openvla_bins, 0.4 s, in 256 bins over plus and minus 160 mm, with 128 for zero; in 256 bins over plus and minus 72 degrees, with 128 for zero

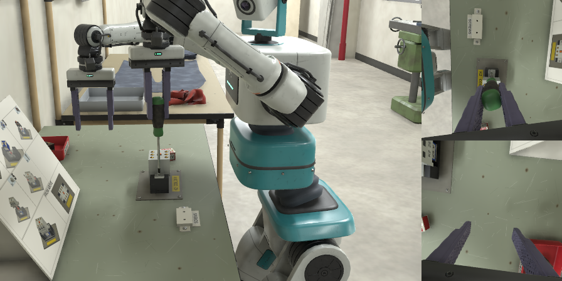R -339 -44 1446, -1 95 31, -100 2 -8, 82. L -133 -68 1239, -1 95 31, -96 8 -27, 29. Base. Camera 538, 1 -95 -31

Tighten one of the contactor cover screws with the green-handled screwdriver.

128 128 128 128 128 128 163 129 128 128 127 205 153 38 128 128 128
